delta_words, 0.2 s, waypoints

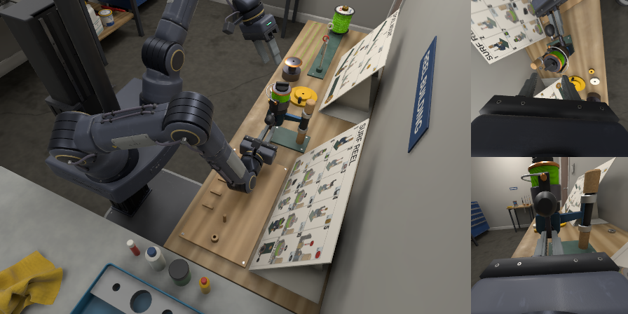R 127 721 677, 43 -1 90, 90 0 -43, 9. L 114 504 758, 45 87 -21, -49 44 75, 50. Base. Camera 802, 1 79 61, 100 -2 0

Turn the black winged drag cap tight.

R right 5 up 1 away 13 tipnear 1 close 9 L away 1 tipaway 0 B500500501
